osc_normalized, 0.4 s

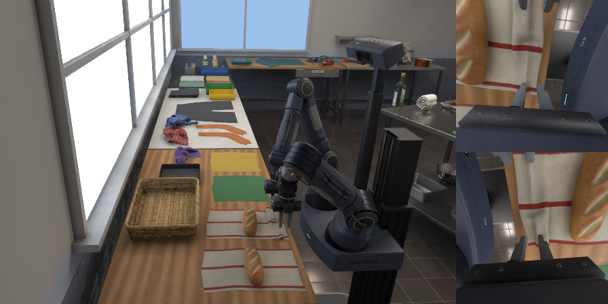R 277 -121 47, 0 0 -100, 100 -1 0, 24. L 270 20 47, 0 0 -100, -100 0 0, 23. Base. Camera 613 1289 905, -8 -92 -39, -100 7 2

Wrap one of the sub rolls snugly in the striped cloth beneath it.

[0.005, 0.002, -0.025, 0.000, 0.000, 0.000, 0.56, 0.000, 0.003, -0.022, 0.000, 0.000, 0.000, 0.58, 0.000, 0.000, 0.000]
